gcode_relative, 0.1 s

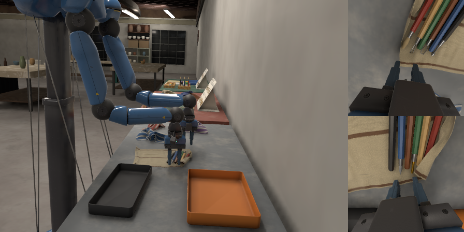R 471 -128 825, 0 0 -100, 99 14 0, 33. L 529 108 848, 0 0 -100, -99 -12 0, 30. Base. Camera 523 -1439 1342, -4 97 -22, 100 5 4

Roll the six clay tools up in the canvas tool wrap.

T1 G91 G1 X9.2 Y1.6 Z-1.6
T2 G91 G1 X-0.5 Y0.7 Z-1.9 A0.0 B0.0 C0.3 S30.1
